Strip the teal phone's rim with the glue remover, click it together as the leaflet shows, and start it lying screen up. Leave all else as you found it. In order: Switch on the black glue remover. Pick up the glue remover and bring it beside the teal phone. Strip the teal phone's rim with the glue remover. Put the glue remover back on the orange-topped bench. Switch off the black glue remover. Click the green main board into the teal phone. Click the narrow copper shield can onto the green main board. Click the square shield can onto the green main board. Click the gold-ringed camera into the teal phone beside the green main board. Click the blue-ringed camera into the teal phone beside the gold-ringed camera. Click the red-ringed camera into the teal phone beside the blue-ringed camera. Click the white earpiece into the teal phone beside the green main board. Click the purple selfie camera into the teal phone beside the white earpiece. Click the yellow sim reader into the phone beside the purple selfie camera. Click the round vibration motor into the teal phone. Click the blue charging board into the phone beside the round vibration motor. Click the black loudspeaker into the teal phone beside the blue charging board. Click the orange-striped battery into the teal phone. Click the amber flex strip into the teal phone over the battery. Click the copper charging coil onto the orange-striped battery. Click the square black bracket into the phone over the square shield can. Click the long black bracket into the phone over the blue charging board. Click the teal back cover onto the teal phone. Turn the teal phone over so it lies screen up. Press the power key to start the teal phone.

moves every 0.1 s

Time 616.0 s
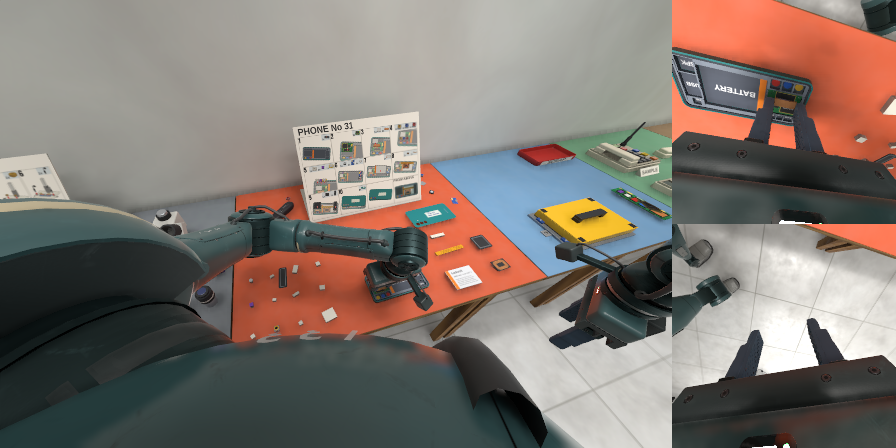C546 R607605291500600500573500569056e633539222 L531631327493598520405499469025e461582328 E528547

hold
hold
L500502500
L500504500
L500505500
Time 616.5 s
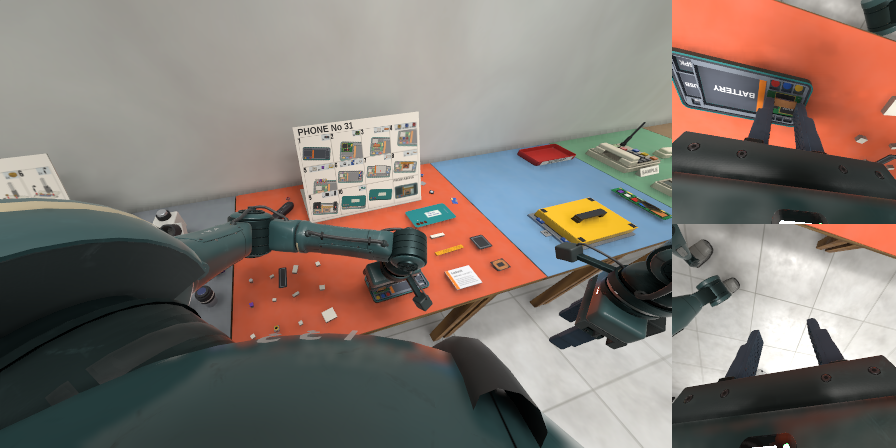C546 R607605291500600500573500569056e633539222 L531631327493598520405499469025e461582328 E528547

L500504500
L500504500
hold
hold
